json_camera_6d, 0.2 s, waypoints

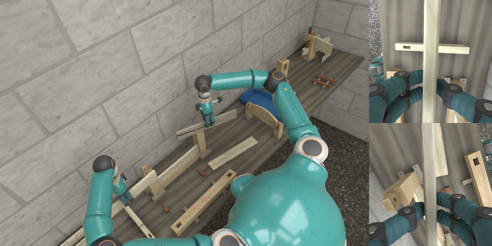R 108 -4 1238, 13 68 72, 38 64 -67, 7, tips 0 -12 145, 12 12 147, -12 12 146. L -238 304 1039, 15 68 72, -67 -47 58, 7, tips 0 12 145, 12 -12 146, -12 -12 146. Base. Camera 1219, -14 -68 -72
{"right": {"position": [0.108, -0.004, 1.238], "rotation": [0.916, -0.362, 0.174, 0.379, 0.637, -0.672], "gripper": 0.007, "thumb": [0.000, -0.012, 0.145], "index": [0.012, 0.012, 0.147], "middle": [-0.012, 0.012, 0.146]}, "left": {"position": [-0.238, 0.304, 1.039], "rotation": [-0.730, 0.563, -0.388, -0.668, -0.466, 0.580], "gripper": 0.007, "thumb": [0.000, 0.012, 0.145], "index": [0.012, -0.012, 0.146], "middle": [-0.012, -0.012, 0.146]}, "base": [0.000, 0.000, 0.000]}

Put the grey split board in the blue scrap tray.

{"right": {"position": [0.151, -0.031, 1.259], "rotation": [0.952, -0.292, 0.092, 0.272, 0.670, -0.691], "gripper": 0.000, "thumb": [0.000, -0.001, 0.140], "index": [0.012, 0.003, 0.143], "middle": [-0.012, 0.003, 0.143]}, "left": {"position": [-0.237, 0.304, 1.039], "rotation": [-0.730, 0.563, -0.388, -0.668, -0.467, 0.579], "gripper": 0.000, "thumb": [0.000, -0.002, 0.138], "index": [0.012, -0.002, 0.142], "middle": [-0.012, -0.001, 0.142]}, "base": [0.000, 0.000, 0.000]}
